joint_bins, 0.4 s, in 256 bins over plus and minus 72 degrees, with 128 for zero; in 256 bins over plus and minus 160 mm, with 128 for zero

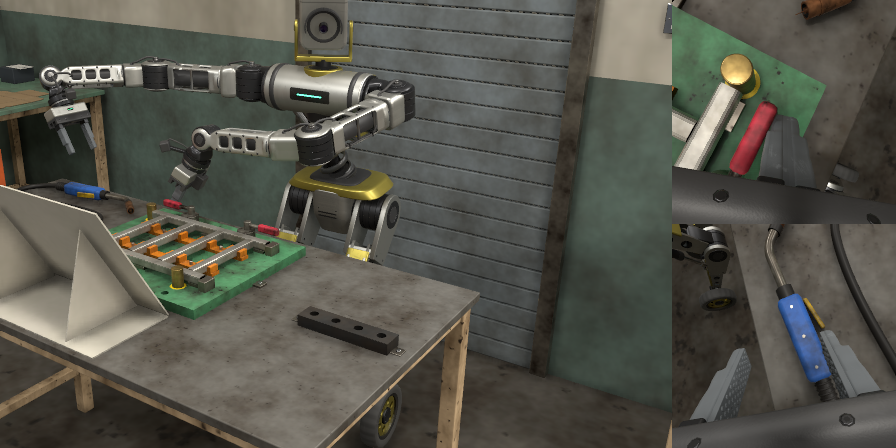R joints 90 82 -90 40 -64 107 -121, 326 -617 137, 6 50 -86, 99 -12 0, 62. L joints 78 -11 -93 76 -106 58 11, 378 -244 58, 9 -49 -87, -98 -19 0, 0. Torso joints 364. Base. Camera 1793 997 726, -82 -44 -36, -48 88 2

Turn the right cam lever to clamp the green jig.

128 128 128 128 128 128 128 144 139 141 135 154 131 138 141 144 128 128 128 128
